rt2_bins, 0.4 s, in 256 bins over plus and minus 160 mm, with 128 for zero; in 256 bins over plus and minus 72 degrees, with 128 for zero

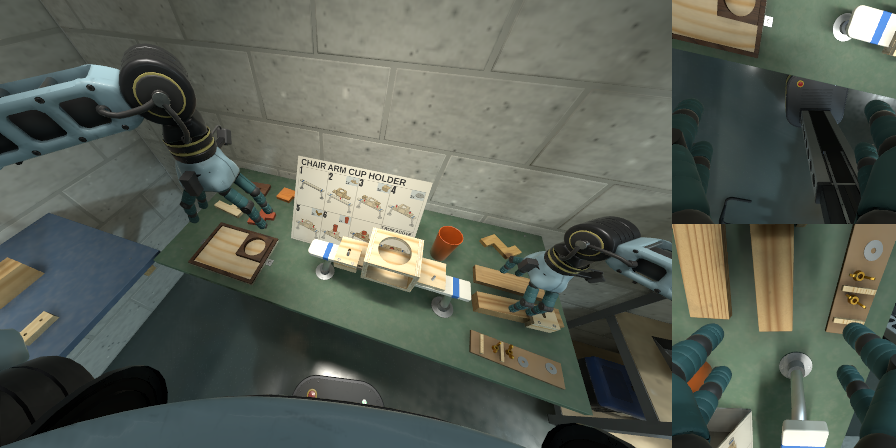R 392 -416 159, -1 1 -100, -99 14 1, 85, tips 19 -51 132, 19 50 131, -19 51 131, -19 -51 131. L 388 238 373, 0 0 -100, 0 -100 0, 112, tips 19 66 131, 19 -66 131, -19 -66 131, -19 66 131. Base. Camera 128 7 696, 62 7 -78, 11 -99 0

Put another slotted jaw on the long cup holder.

0 119 60 94 128 128 129 59 128 128 128 128 128 128 128 128 128 128 128 128 128 128 128 128 128 128 0 128 128 128 128 128 128 128 128 128 128 128 128 128 128 128
